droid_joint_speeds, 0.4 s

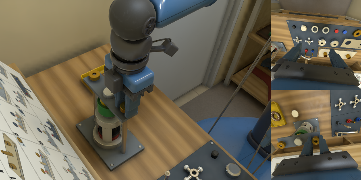R joints -16 51 47 0 -97 10, 680 -47 201, 0 0 -100, -10 99 0, 24. L joints 1 0 123 0 -107 -1, 466 221 185, 28 0 -96, 0 100 0, 94. Torso joints 757. Base. Camera 916 297 703, -41 -54 -73, -84 54 6

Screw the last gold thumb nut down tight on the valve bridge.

[0.00, -0.02, 0.04, 0.00, -0.02, 1.98, 0.85, 0.00, 0.00, 0.00, 0.00, 0.00, 0.00, 0.00, 0.000, 0.000, 0.000, 0.000]
